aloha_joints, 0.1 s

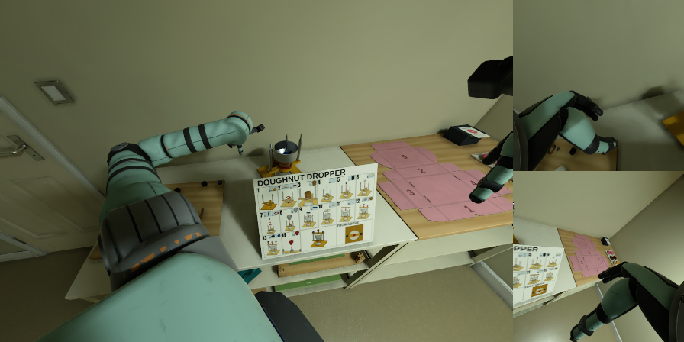R joints 137 46 -91 107 -110 92 -118, 405 10 482, 0 0 -100, 100 0 0, 81, tips 13 -10 103, 18 89 104, 3 90 105. L joints -14 79 19 123 82 -129 156, 334 562 260, 22 12 -97, 0 -99 -12, 42, tips 13 -12 104, 18 -66 105, 3 -67 105. Torso joints 320. Base. Head 52 41. Camera 71 69 655, 42 59 -69, 79 -61 -4
[-0.245, 1.372, 0.323, 2.146, 1.439, -2.245, 2.729, 0.52, 0.013, -0.012, 0.104, 0.018, -0.066, 0.105, 0.003, -0.067, 0.105, 2.389, 0.798, -1.596, 1.869, -1.917, 1.601, -2.054, 1.00, 0.013, -0.010, 0.103, 0.018, 0.089, 0.104, 0.003, 0.090, 0.105, 0.320, 0.000, 0.000, 0.000, 0.910, 0.723]

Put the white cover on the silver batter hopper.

[-0.443, 1.298, 0.486, 2.186, 1.452, -2.281, 2.741, 0.52, 0.013, -0.012, 0.104, 0.018, -0.066, 0.105, 0.003, -0.067, 0.105, 2.390, 0.798, -1.597, 1.868, -1.917, 1.602, -2.055, 1.00, 0.013, -0.010, 0.103, 0.018, 0.089, 0.104, 0.003, 0.090, 0.105, 0.320, 0.000, 0.000, 0.000, 0.910, 0.723]
